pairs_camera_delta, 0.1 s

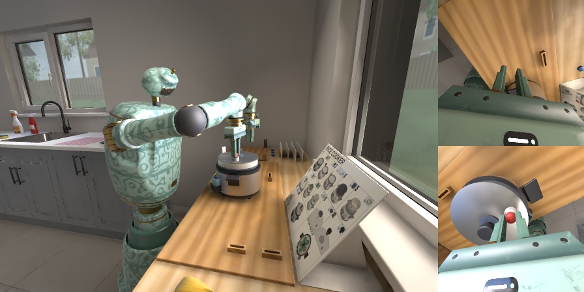R 72 32 856, 3 97 24, -53 22 -82, 21. L 179 -38 1150, 3 97 24, 65 16 -74, 20. Base. Camera 457, -3 -97 -24

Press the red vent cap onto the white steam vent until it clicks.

R: position x=-1 y=+5 z=+1 rotation rx=+0.0 ry=+0.0 rz=-0.1 grip=-13 | L: position x=+0 y=+0 z=+0 | base forward=+0 left=+0 turn_left=+0.0
